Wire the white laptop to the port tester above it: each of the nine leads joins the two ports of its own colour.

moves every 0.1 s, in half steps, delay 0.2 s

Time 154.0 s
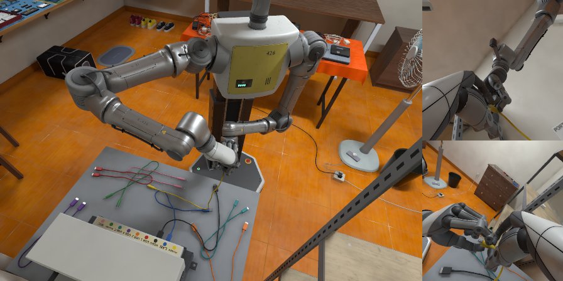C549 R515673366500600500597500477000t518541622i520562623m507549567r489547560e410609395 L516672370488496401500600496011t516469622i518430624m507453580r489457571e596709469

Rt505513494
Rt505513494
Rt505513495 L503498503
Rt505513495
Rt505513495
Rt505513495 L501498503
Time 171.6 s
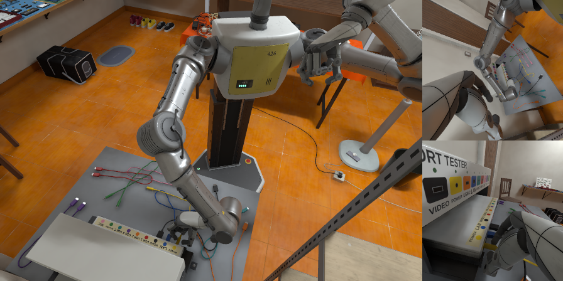C549 R477716318469588463410486542006t517534622i518567622m507547573r489545564e468616356 L571587378510586451599492507017t516472622i517426624m507453580r489457571e659593397

R494458517498512499500i500500501r500499503
R484460543499534497500i500498500m500500502
R474472565498552495500
R466488579497564492500i500498500r500500501
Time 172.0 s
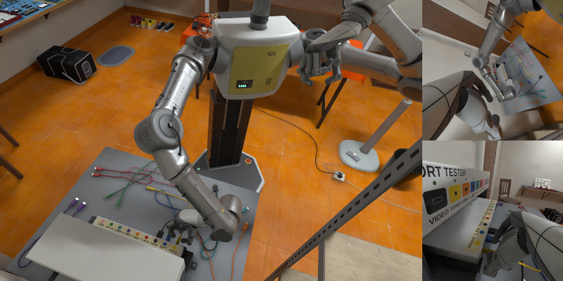C549 R476711319469588464412487545009t517534622i518571624m507547579r489544570e466612357 L571587378510586451599492507017t516472622i517426624m507453580r489457571e659593397

R463496586494572493500
R461500590494576493500
R464500589494574493500e431506530
R463500591494574495500e423504538
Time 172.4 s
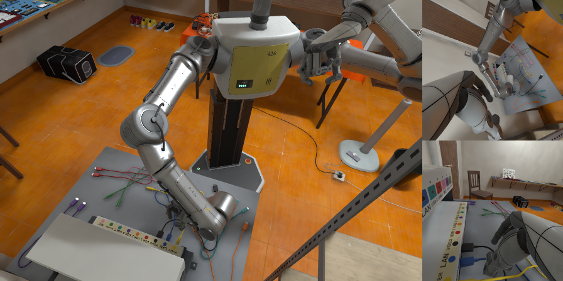C549 R470708335460589477437492577008t517534622i518569624m507547580r489544571e455612360 L571587378510586451599492507017t516472622i517426624m507453580r489457571e659593397

R463498591493574497500e421506543
R461500590493574497500e414502553
R462506588495574498500
R463522586494570499500
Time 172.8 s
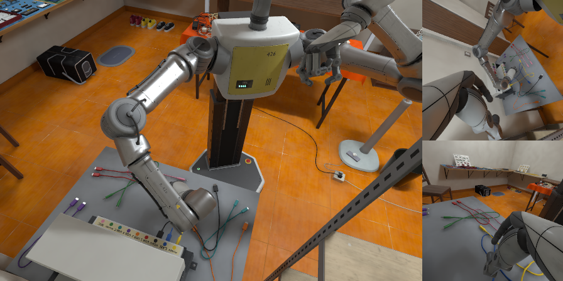C549 R463708353456589494483499599008t517534622i518569624m507547580r489544571e439613368 L571587378510587451599492507017t516472622i517426624m507453580r489457571e659594397

R471536568494556499500
R483542541496534500500
R494536517
hold
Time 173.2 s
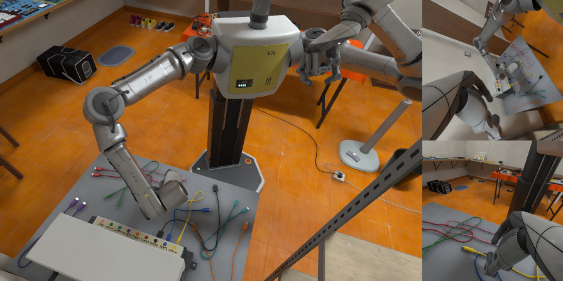C549 R455712370457590510530504595008t517534622i518569624m507547580r489544571e423613379 L570587378510586451599492507017t516472622i517426624m507453580r489457571e659593397

hold
R501498503
hold
R489504506
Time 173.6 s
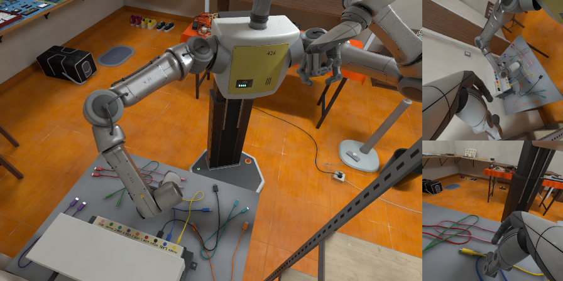C549 R454717372458590512535504594008t517534622i518569624m507547580r489544571e423616380 L571587378510587451599492507017t516472622i517426624m507453580r489457571e659593397

R469516510500498500500
R450530517500496500500
R443540520500494500500
R452544518500494500500
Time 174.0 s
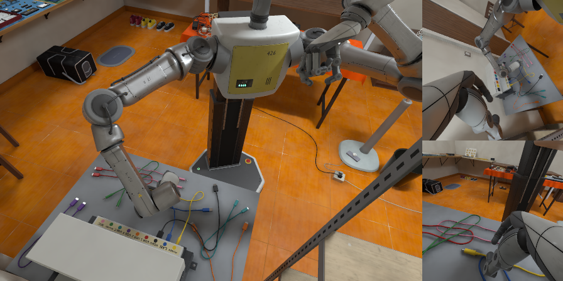C549 R451719373458590512535504594008t517534622i518569624m507547580r489544571e421616382 L571587378510586451599492507017t516472622i517426624m507453580r489457571e659593397

R476538509
R494526504
hold
R502504501
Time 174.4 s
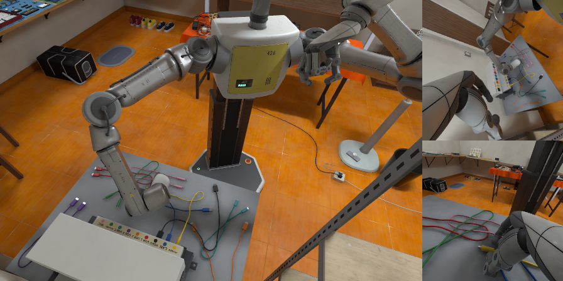C549 R442727375458590511532504595008t517534622i518569624m507547580r489544571e420620384 L570587378510586451599492507017t516472622i517426624m507453580r489457571e659593397

hold
Rt500499500
Rt500503500i500498501 Lt501497500i501504500
R502502501t501504500i500497501 Lt500496499i500504498
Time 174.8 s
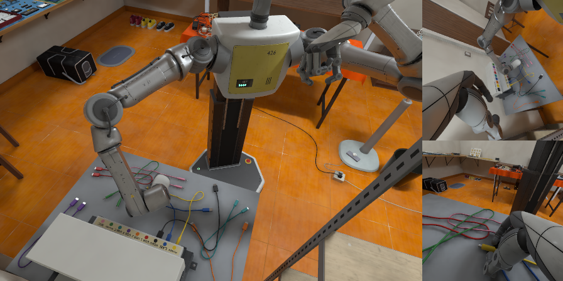C549 R442728376457590511532504595007t517534622i518568623m507547580r489544571e420621384 L571587378510586451599492507017t516472622i517426624m507453580r489457571e659593397

Ri500497501 Lt500499500i500501500
Rt501504500i500497501 Lt500498500i500502500
Rt501504500i500497501 Lt500493498i501507498m500500498r500499498
Ri500497501 Lt500499500i500502500m499500500r500500501
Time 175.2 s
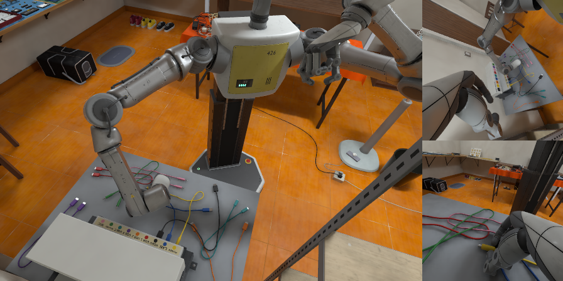C549 R442729376458590511532504595003t517537622i519565623m507547580r489544571e420621384 L571587378510586451599492507012t516469622i518429623m507453580r489457571e659593397

R502498501t500499500i500501500 L481508518499502497500i500499501m500500501r500500501
R502492501t500505498i500495498m500500499r500500498 L445522543496504494500
R499482502t501511496i502490495m500500496r500500497 L417542546494506489500
R498472504t501510497i502491496r500500497 L410564525492510483500
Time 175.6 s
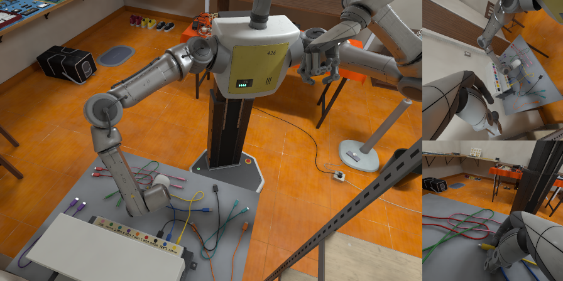C549 R442728376457590510531504595000t518539622i519563623m507547580r489544571e420621384 L570588379510586451599492506009t517467622i518431623m507453580r489457571e658593397

R505460502500506500500t500505498i501495498m500500497r500500497 L424588478491514476500
R519450498500516500500t500505498m500500497r500500497 L450606427488518473500
R536446494500534500500t500505498m500500497r500500497 L458620415487522470500e449580468
R554448492502554501500t500507498i501493497m500500497r500501497e492482507 L443630443485526467500e432570467
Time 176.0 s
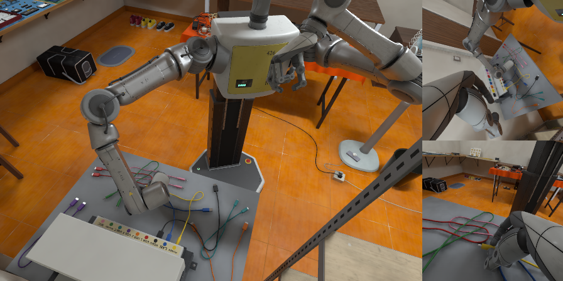C549 R442724376458590511533504594000t518541622i520562623m507547576r489544568e418618385 L552600382518582445598479501010t517468622i518430624m507453580r489457571e644591388

R563452492502568501500t500508497i501492496m500500497r500501497e491486511 L430632466482530463500e419558470
R565452492500574500500t501510497i502491496m500500497r500501497e485486518 L433632463479534460500
R566452495500574500500t501511496i502489495m500500497r500501497e478486523 L443636456477538459500
R567452493501574498500t501513495i502488494m500501497e476480529 L451636458475540458500
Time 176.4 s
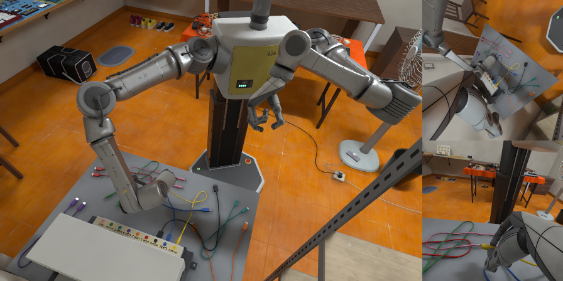C549 R452713374463590524562504578000t518541622i519562623m507547572r489545564e416613387 L541625368526571434589456488010t517468622i518430624m507453580r489457571e630604382

R567452493499576497500t501513494i502487493r500501498 L455632464473546457500
R569452494498576499500t501515494i502486493r500501499 L456630471470550455500
R566452495500576500500t501514494m500501499 L448620494467554456500
R566452495501576498500t501515494 L433610526465558456500
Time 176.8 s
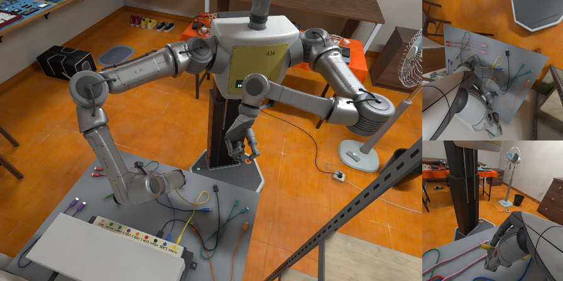C549 R466704373480590539593504537000t518541622i520561623m507548568r489546561e411608393 L530652358524550417566429476010t517468622i518430624m507453580r489457571e617613379

R563454496499574497500t501515494 L421596558465560457500
R562454500499570497500t501515494 L413584583463562461500
R553460500498560499500t501515493 L417570594463558465500e386538518
R540470499498544499500t501515493 L429554593467552472500e413570526
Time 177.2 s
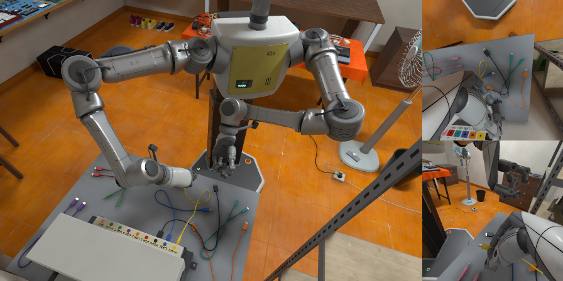C549 R480694372502590544599505485000t518541622i519561623m507549567r489547560e405602402 L515674361500524403530407477010t517468622i518430624m507453580r489457571e599618378

R526484501498528499500t501515493 L446538579472540479500e445584528
R513492501t501514493 L464522558480528486500e466560522
Rt501510496i502491496 L480510535490516493500e479524512
R502498501501500498500t500506498i501495498 L493502516497508497500
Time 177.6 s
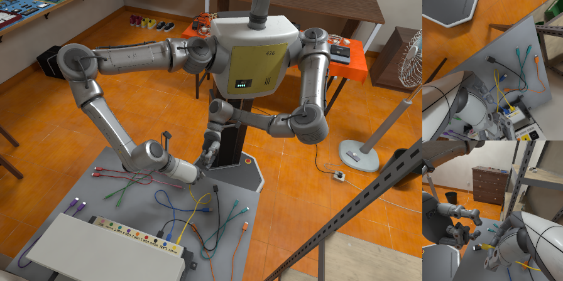C549 R489688371516590540589504454000t518541622i519561623m507549567r489547560e403598408 L498685379468504405504400495010t517468622i518430624m507453580r489457571e580631383

Rt500506498
Rt500506497
Rt500506497
hold
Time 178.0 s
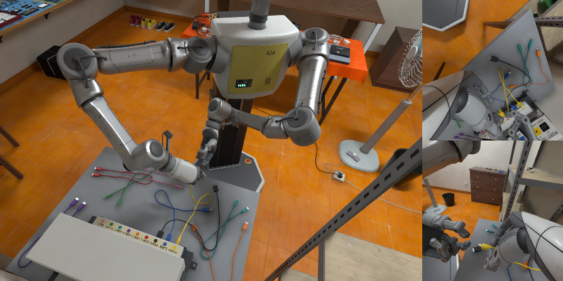C549 R490688371518590541588504453000t518541622i519561623m507549567r489547560e403598408 L495687384461500408500400499010t517468622i518430624m507453580r489457571e578633385

hold
hold
R501498503 L503496503
hold
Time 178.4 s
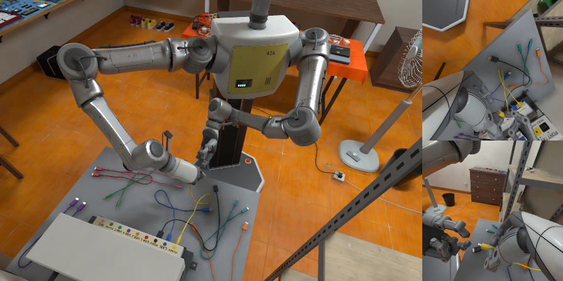C549 R490688371518590541588504453000t518541622i519561623m507549567r489547560e403598408 L495687384461501408500400499010t517468622i518430624m507453580r489457571e578633385

hold
hold
L490500478506500496500e520520500
L479500455513502495500e534538502
Rt500506498i501494497 L480500453511502496500e530536503
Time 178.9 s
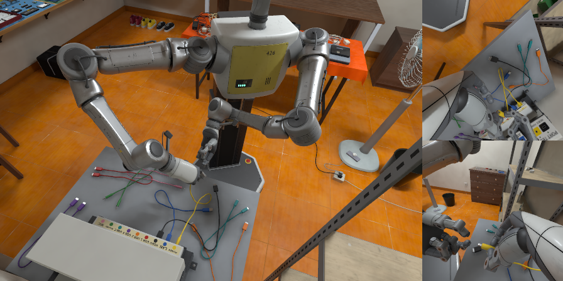C549 R490688371518590541588504453000t518541622i519561623m507549567r489547560e403598408 L496686384461501408500400499010t517468622i518430624m507453580r489457571e578633384

L488500468e518526504
L491500481e511522505
L495498487e506518505
Rt500507498 Le503512503
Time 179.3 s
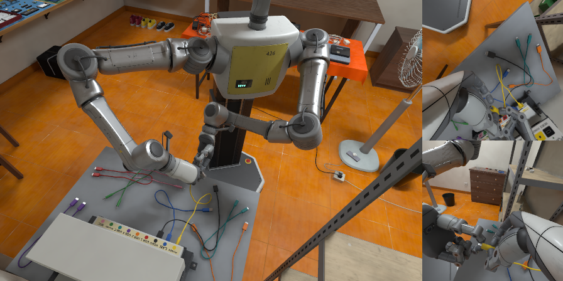C549 R490688371518590541588504453000t518541622i519561623m507549567r489547560e403598408 L492687375460508409497400493010t517468622i518430624m507453580r489457571e583640385

Rt500507498
hold
Rt500506497
Rt500506497 Lt500499500i500502500
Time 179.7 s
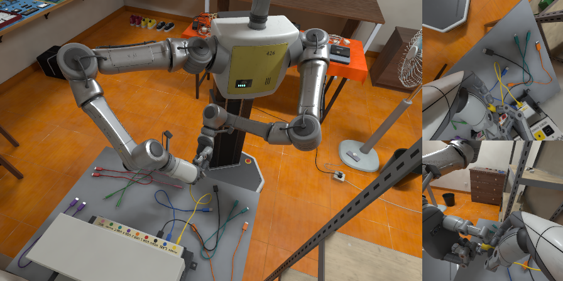C549 R490688371518590541588504453000t518541622i519561623m507549567r489547560e403598408 L491687373460507409497400493010t517468622i518430624m507453580r489457571e584642386

Rt500506497 Lt501496500i501505500
Rt500506498 Li501505500
Rt500506498 Lt501495500i501506500
Rt500507498 Lt501496500i500505500
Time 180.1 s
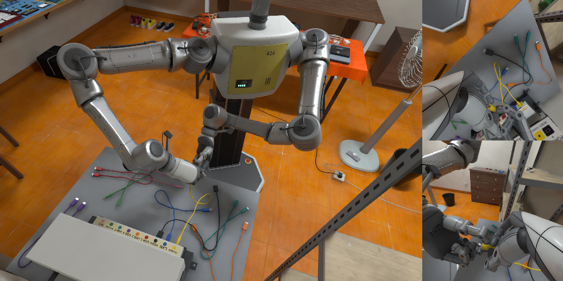C549 R490688371518590541588504453000t518541622i519561623m507549567r489547560e403598408 L491687373460507409497400493008t517467622i518432624m507453580r489457571e584642386

Rt500507498 Lt501496500i500506499
Rt500506498 Lt501496500i500500499
Rt500506498 Lt500499500
Rt500506498 Lt500496498i501506497m500500499r500500499
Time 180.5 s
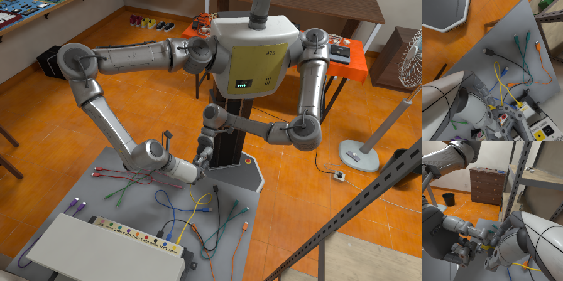C549 R490688371518590541588504453000t518541622i519561623m507549567r489547560e403598408 L491687373460507409497400493000t518462622i519438624m507453580r489457571e584642386

Rt500506498 Lt501492497i502512495m500500497r500500497
Rt500506498 Lt501488495i503515493m500500496r500500497
Rt500507497i501493497 L501498503t500491497i502513494m500500496r500500497
Rt500509496i501492496 Lt500496498i500508496m500500497r500500497
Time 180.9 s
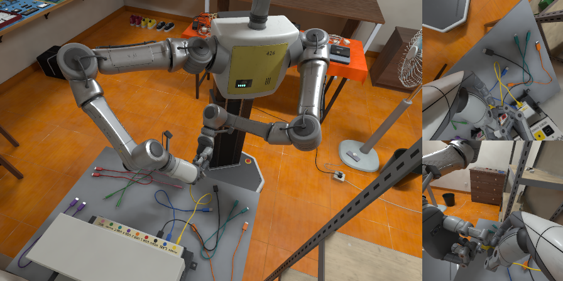C549 R490688371518590541588504453000t518541622i519561623m507549567r489547560e403598408 L491687373460507409497400493000t518460622i519438624m507453579r489457570e584642386

Rt501511495i502491496 L501498503t500496499i499506497m500500497r500500497
Rt501514494i502491495 Lt500497499i500503499m500500497r500500497
Rt501516494i502489495 Lt500495498i501504498m500500497r500499497
Rt501517493i502488494 Lt500494498i501505498m500500497r500499497
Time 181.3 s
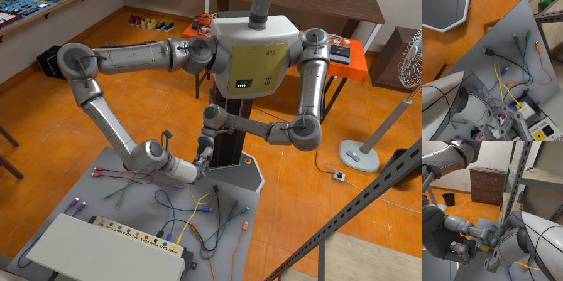C549 R489688371518590541588504453000t518540622i519560623m507549567r489547560e403598408 L491687373460507409497400493000t519457621i520444621m507453574r489456566e584642386

Rt501517493 Lt500493497i501506497m500500497r500499497
Rt501517492i502488493 Lt500491497i501507496m500499497r500499498
Rt501517492 Lt499504502i499499503m499500510r500501509
Rt501517492 Lt499501501i499498502
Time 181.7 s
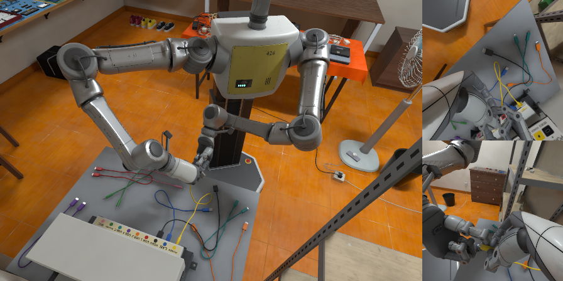C549 R489688371518590541588504453000t518540623i520559623m507549567r489547560e403598408 L491687373460507409497400493000t519457621i520445621m507453570r489455562e584642386

Rt501517493 Lt500496498i501504498m500500506r500501505
Rt501517493 Lt501488495i502510494m500500497r500499497
Rt501517493 Lt501487495i502511494r500500497
Rt501517492 Lt501489496m500500497r500500497
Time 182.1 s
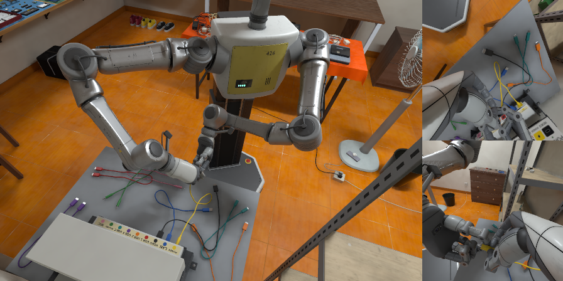C549 R489688371518590541588504453000t518540622i519559623m507549567r489547560e403598408 L491687373460507409497400493000t518458621i520444622m507453579r489457570e584642386

Rt501512496i502492496 Lt501489496m500500497r500500497
Rt500503499i500498499 Lt501489496m500500497
Rt500499500i500501500 Lt501489496m500500497r500499497
Lt501489496m500500497r500499497
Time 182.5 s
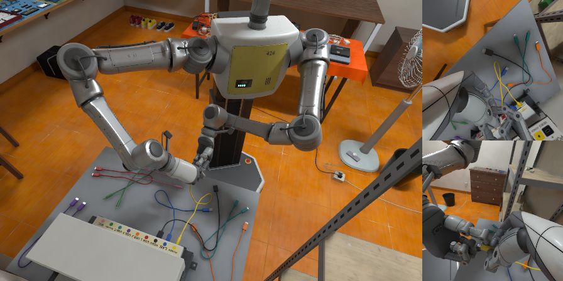C549 R489688371518590541588504453000t518540623i519559623m507549567r489547560e403598408 L491687373460507409497400493000t519456621i521445622m507453574r489456565e584642386

Rt500499500i500501500 Lt501489495i501511494m500500497
Rt500499500i500502500 Lt500491497i500509496m500499498r500499498
Rt499496499i499505500m500499505r500498505 Lt501492497i501508496m500499498
Rt499494499i499508500m500498508 Lt501490496i502510495m500498499r499498499
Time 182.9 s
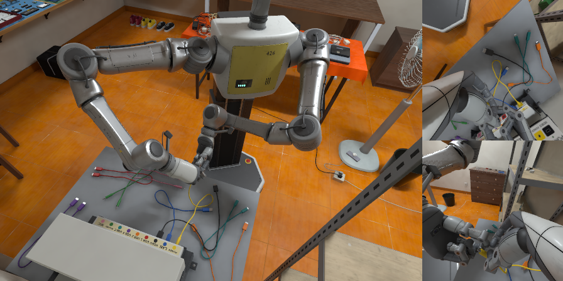C549 R490688371518590541588504453000t518538623i519560623m507549567r489547560e403598408 L491687373460507409497400493000t519456621i521445622m507453570r489455562e584642386

Rm500498508r500499506 Lt501488495i502512494
Rm500500507r500499506 Lt501488495i502512493
Rr500499505 Lt501487495
Rr500499504 Lt501487495
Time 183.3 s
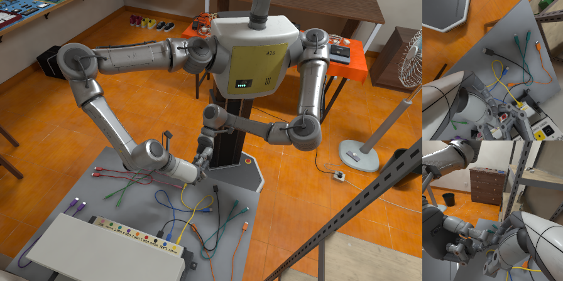C549 R490688371518590541588504453008t517533622i518568623m507547575r489545565e403598408 L491687373460507409497400493000t519456622i521445623m507451568r489453560e584642386

Rm500500502 Lt501492497i500507496m500499498r500499498
L500500504t500499499i499501499m500499497
L498500505t500500499i499500499m500501501r500501501
L498500505i500500499m500502504r501502503
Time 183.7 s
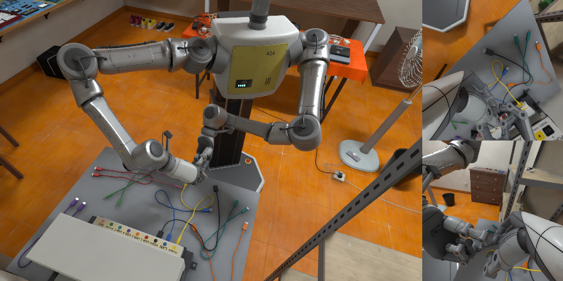C549 R490688371518590541588504453010t517532622i518569623m507547579r489543571e403598408 L491687373460507409497400493000t519456622i521445623m507451568r488453560e584642386

Lm500501505r501502505
R501500503 L501500503493500501500m500500504e502516505
R502502501499502502500 L501500503487500505500m500500503r500501503e507538514
L500500504489500506500
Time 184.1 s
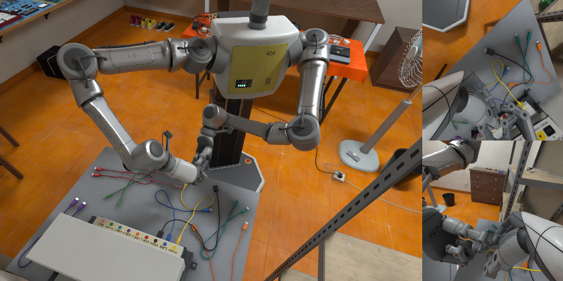C549 R490688371518590541588504453010t517532622i518569623m507547580r489543571e403598408 L490687374460507409497400493000t518457622i520444623m507452570r489454562e583643386

L502498505i500502500
R501498503
Lm500500501
hold
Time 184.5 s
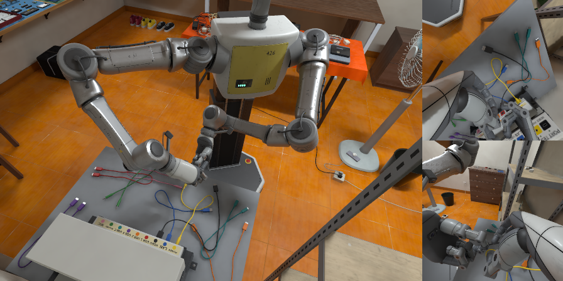C549 R490689371518590540588504452010t517532622i518569623m507547580r489543571e403598408 L490687374460500408500400499000t518457621i520444623m507452573r489455565e584648388

R500498504500496500500t501504501i500496501 Lt500498500
R496496505497492501500
R493496506497492501500t501505500i501495500
R492496507497492501500t501506500i501494500
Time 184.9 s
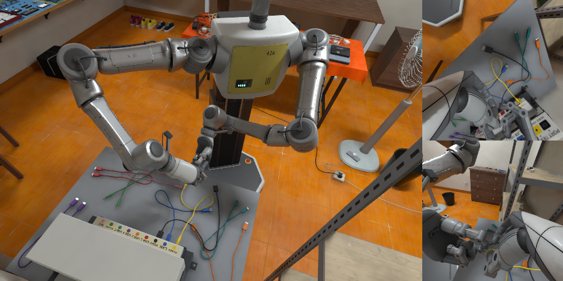C549 R489689371517590540589504454007t517534622i518567624m507547580r489543571e403598408 L490687374460500408500400499000t518457622i520444624m507452573r489455565e584648388

Rt501506500 Li500502499
R500498504500496500500t501505500i500495500
R501500503500498500500t501506500i500494500
hold
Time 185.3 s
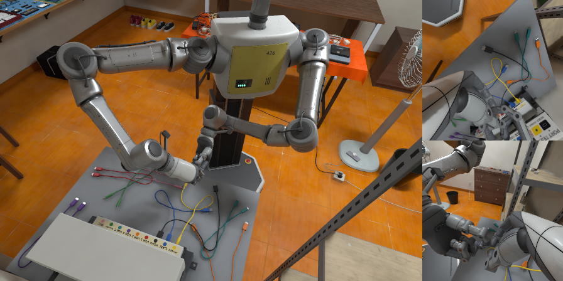C549 R488688372515591540590504458000t518541623i519561624m507547580r489543571e403598409 L490687374460500408500400500000t518457622i520444624m507452573r489455565e584648388

Rt501504499i501496498m500500499r500500499
R503496503t501508497i502493496m500500496r500500497
Rt501505498i501496498r500500497
Rm500500496r500500497 Lt501497499
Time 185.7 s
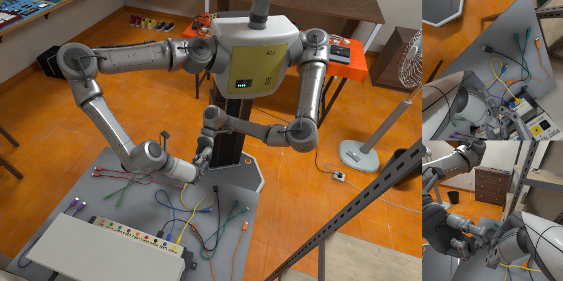C549 R487689372515591540591504458000t519545623i520557624m507547580r489543571e403598408 L490687374460500408500400499000t518457622i520444624m507452573r489455565e584648388

Ri500496498m500500497r500501497
Rt500503499i500496498 Lt500501500i500499500m500500501r500500501
Lt499509500i499490500m500500502r500501504
Ri501497498 Lt498515500i498483500m500499504r500501506
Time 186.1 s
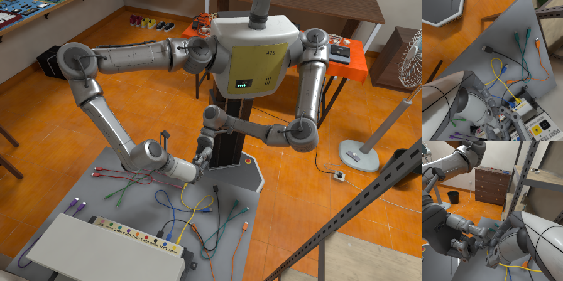C549 R488688372515591540591504458000t519545623i520557624m507547575r489544567e403598408 L490687374460500408500400499000t518457622i520444623m507452574r489455565e584648388

Rr500500499 Lt498514500i498485500
Lm500500502
Rt500502498 Li499497500m500501503
Lt500501500
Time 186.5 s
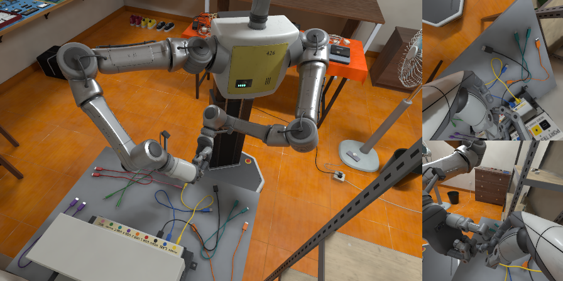C549 R488689372515591540591504458000t519545623i520558624m507547574r489544565e403598408 L490687374460500408500400499016t516471622i518427623m507452577r489457571e584648388

Lt500499500i500501500
Ri500498499 Lt500499500i500501500
hold
L506498507e505514504
L509498515e507526510
L513498530e510538516
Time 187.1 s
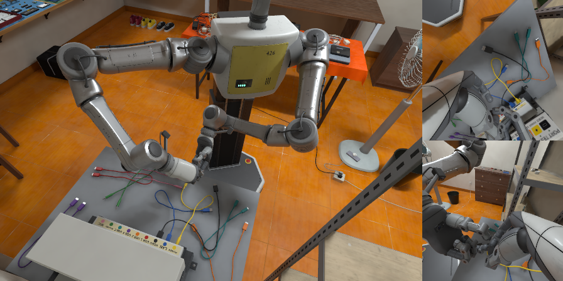C549 R488689372515591540591504458000t519545622i520557624m507547574r489544565e403598408 L490687374460500408500400500017t516472622i517426623m507453580r489456571e584648388

R502498501 L518498541e512548523
R502498496500490500500 L515500533e509538519
R499498488500478500500 L508498517e503518508
R498498475500460500500
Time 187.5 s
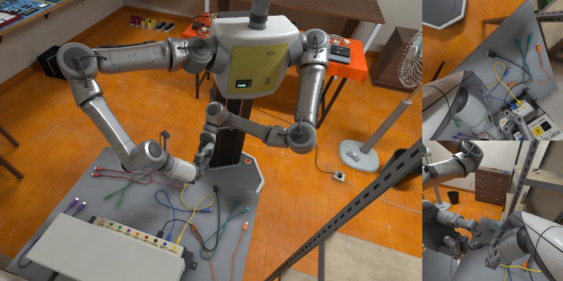C549 R487689372514591540591504459000t519545622i520557624m507547574r489544565e403598408 L493687380460501408500400499017t516472622i517426623m507453580r489456571e586655391

R496498465499442502500
R495496458497432501500
R495496458499428502500
R497494459500426500500
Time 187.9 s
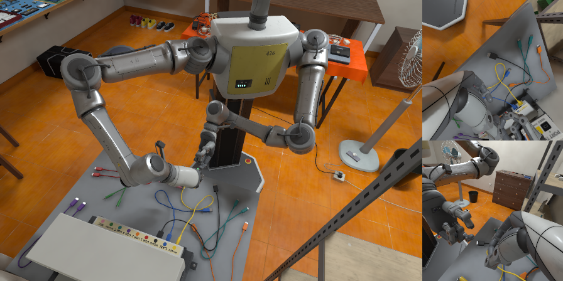C549 R486689366501591542599504490000t519545622i520557624m507547574r489544565e407602400 L493687381460501408500400499017t516472622i517426623m507453580r489456571e587657392

R497492459499426502500t500502499
R494494460499426502500e572514425
R494494460499426502500e576508429
R494496460499426502500
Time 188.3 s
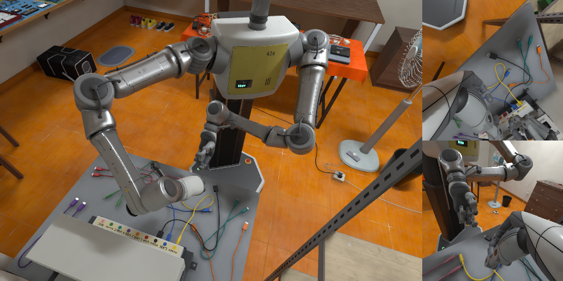C549 R484688357481591537592503540000t519544622i520557624m507547574r489544565e419607384 L493687381460500408500400500017t516472622i517426623m507453580r489456571e586657392

R494496460499426502500
R492494461499426502500 L501498503
R491494463499426502500
R491494463499426502500
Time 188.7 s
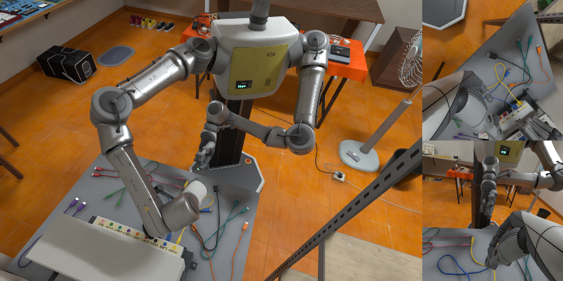C549 R481688347466591522560503580000t519544622i520557624m507547574r489544565e433608372 L493687380460500408500400499017t516472622i517426623m507453580r489456571e586658392

R491494463499426502500
R491494463497426501500i501499499
R489496462497426501500
R489494462499426502500e535472485
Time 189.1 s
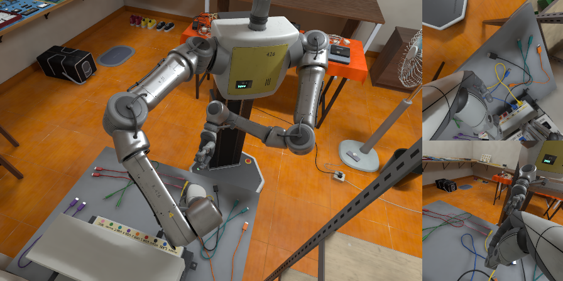C549 R479687338460591502512503599000t519544622i520557624m507547574r489544565e445607365 L493687381460500408500400500017t516472622i517426623m507453580r489456571e586658392

R486496463499426502500i500498499
R489494462499426502500
R486496463500426500500
R485494460500426500500
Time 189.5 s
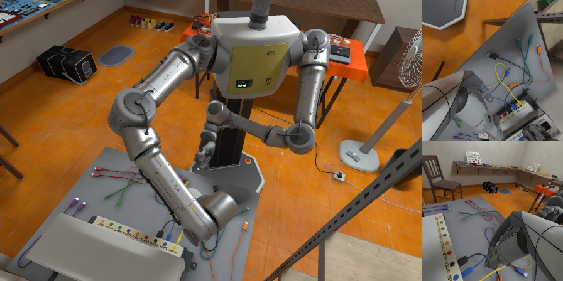C549 R476687329464591481461503592000t519545622i520558623m507547574r489544565e451602362 L493687381460500408500400500017t516472622i517426623m507453580r489456571e586657392

R483494459498426499500
R482496457497432501500
R482500452499438502500
R484504453500458500500
